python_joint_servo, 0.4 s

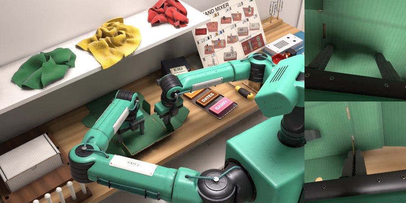R joints 86 6 -85 88 -105 91 -103, 584 94 69, 19 1 -98, 8 -100 0, 3. L joints 91 43 -99 93 -90 81 -126, 630 241 15, 1 0 -100, 7 -100 0, 92. Torso joints 577. Base. Camera -438 685 1211, 67 -35 -66, -51 -86 -6
right.servo_j([1.499, 0.103, -1.492, 1.532, -1.833, 1.596, -1.803])
right.gripper.move(0.003)
left.servo_j([1.587, 0.749, -1.732, 1.621, -1.572, 1.415, -2.195])
left.gripper.move(0.092)
torso.move(0.577)
base.move(0.000, 0.000, 0.000)

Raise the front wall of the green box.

right.servo_j([1.480, 0.067, -1.501, 1.376, -1.820, 1.565, -1.908])
right.gripper.move(0.005)
left.servo_j([1.569, 0.751, -1.736, 1.615, -1.572, 1.396, -2.215])
torso.move(0.576)
